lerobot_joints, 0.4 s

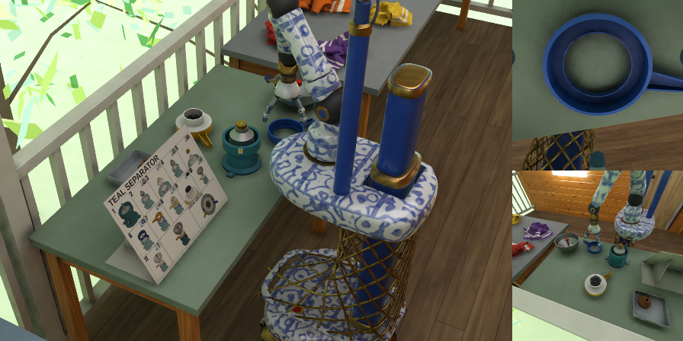R joints 8 35 -35 129 44 29 50, 335 -221 842, 0 0 -100, -62 -79 0, 142, tips 0 -82 147, 71 41 146, -71 41 146. Torso joints 543. Base. Camera -616 1555 2242, 40 -66 -64, -85 -52 1
{"j1.pos": 7.9, "j2.pos": 34.7, "j3.pos": -35.3, "j4.pos": 128.7, "j5.pos": 43.5, "j6.pos": 28.6, "j7.pos": 50.3, "grip.pos": 100, "thumb_x.pos": 0.0, "thumb_y.pos": -82.5, "thumb_z.pos": 146.7, "index_x.pos": 71.5, "index_y.pos": 40.6, "index_z.pos": 146.3, "middle_x.pos": -71.1, "middle_y.pos": 40.8, "middle_z.pos": 146.3, "t1.pos": 543.4, "forward.pos": 0.0, "left.pos": 0.0, "turn_left.pos": 0.0}

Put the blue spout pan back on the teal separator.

{"j1.pos": 16.1, "j2.pos": 41.2, "j3.pos": -26.0, "j4.pos": 127.6, "j5.pos": 51.4, "j6.pos": 21.7, "j7.pos": 42.6, "grip.pos": 100, "thumb_x.pos": 0.0, "thumb_y.pos": -82.8, "thumb_z.pos": 146.0, "index_x.pos": 71.4, "index_y.pos": 40.5, "index_z.pos": 146.4, "middle_x.pos": -70.2, "middle_y.pos": 40.3, "middle_z.pos": 146.3, "t1.pos": 543.4, "forward.pos": 0.0, "left.pos": 0.1, "turn_left.pos": 0.0}
